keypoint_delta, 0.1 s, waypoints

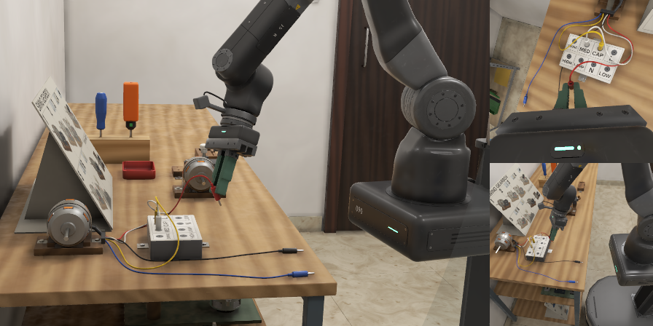R -36 367 1328, -23 90 -37, -57 18 80, 9. Camera 484, 1 23 97, 100 -4 0

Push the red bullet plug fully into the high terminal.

R499514478453479490461472474
